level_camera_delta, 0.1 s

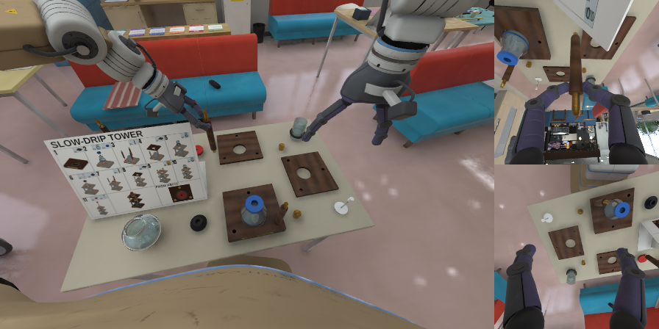R 202 263 260, 0 100 0, -100 0 7, 126, tips 0 -74 146, 0 74 147. L -125 348 413, 54 82 17, -29 -1 96, 15, tips 0 15 145, 0 -17 145. Base. Head 4 54. Camera 633, 0 81 58, 100 0 0

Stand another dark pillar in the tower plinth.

R500500500500500500500 L524514435500520499485t500480490i500530485 B500500500 E500500
